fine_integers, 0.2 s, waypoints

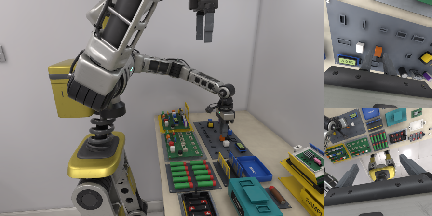R 339 -37 497, 0 0 -100, 0 -100 0, 110. L 504 202 46, 0 0 -100, -5 100 0, 27. Base. Camera 197 -693 523, 2 94 -35, 100 -3 -3
33899,-3673,49699,-31391,20,-14,11000,50449,20185,4605,-824,31394,-20,2696,0,0,0

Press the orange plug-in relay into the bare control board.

33913,-3661,49685,-31391,17,-6,11000,50347,20141,2905,-685,31317,31,2696,10,-15,-3
